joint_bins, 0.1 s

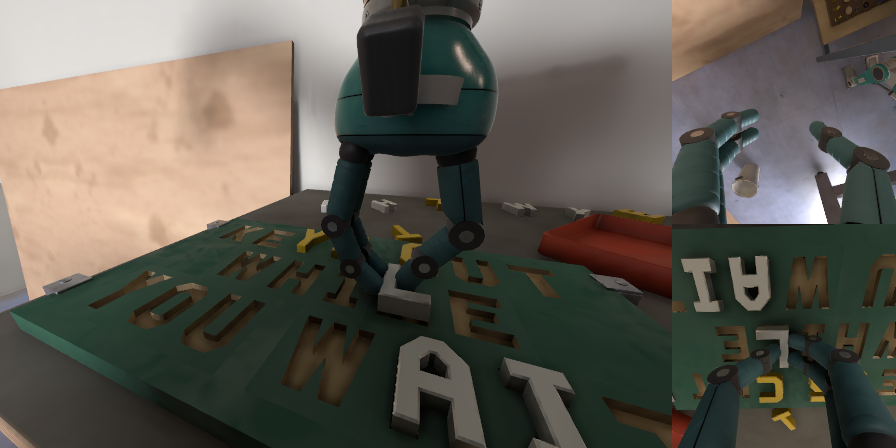R joints 115 33 -76 117 92 -87 17, 339 42 39, -1 0 -100, -2 100 0, 5, tips 0 -11 145, 12 11 146, -12 10 147. L joints 80 142 -76 98 -58 78 -139, 252 636 152, 0 0 -100, -43 -90 0, 56, tips 0 37 145, 12 -35 147, -12 -36 146. Torso joints 387. Base. Camera 184 31 132, 88 32 -34, 34 -94 0

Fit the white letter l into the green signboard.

128 128 128 128 127 128 128 0 128 128 128 128 128 128 128 128 128 128 128 128 128 128 128 128 113 128 128 128 128 128 128 128 128 128 128 128 128 128
